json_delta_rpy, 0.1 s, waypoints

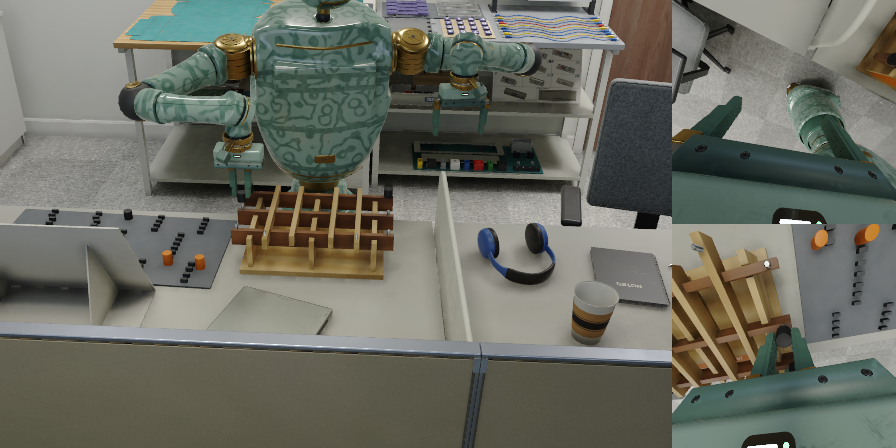R 466 -237 157, 0 0 -100, -19 -98 0, 21. L 333 327 234, 0 0 -100, 0 -100 0, 110. Base. Camera 2011 -216 1007, -84 11 -52, 13 99 1

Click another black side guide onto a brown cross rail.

{"right": {"position": {"x": -1.9, "y": 2.1, "z": -2.5}, "rotation": {"roll": 0.4, "pitch": 0.4, "yaw": 0.5}, "grip": 0.00}, "left": {"position": {"x": 0.3, "y": -0.2, "z": -0.2}}, "base": {"forward": 0.1, "left": -0.3, "turn_left": 0.0}}
